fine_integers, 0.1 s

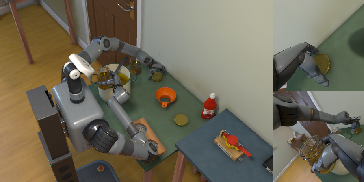R 305 284 246, -51 80 -32, 85 52 -5, 84, tips 12 -1 124, 28 99 125, 6 100 125, -17 99 121. L 714 329 33, -2 0 -100, -100 -1 2, 96, tips 16 13 122, 29 -106 124, 6 -107 125, -18 -107 122. Base. Camera -177 -966 1644, 32 57 -75, 88 -48 1
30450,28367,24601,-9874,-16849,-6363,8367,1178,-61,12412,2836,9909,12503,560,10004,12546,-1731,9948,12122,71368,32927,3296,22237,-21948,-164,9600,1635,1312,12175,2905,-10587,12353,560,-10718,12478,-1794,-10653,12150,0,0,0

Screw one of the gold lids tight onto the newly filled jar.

30419,28316,24745,-9864,-16850,-6376,6880,1857,4453,12046,2637,7323,12730,560,8807,12536,-1702,9359,12214,71664,33337,3559,22240,-21947,-170,9600,1647,1315,12177,2938,-10571,12380,560,-10731,12476,-1772,-10609,12152,-2,-1,1
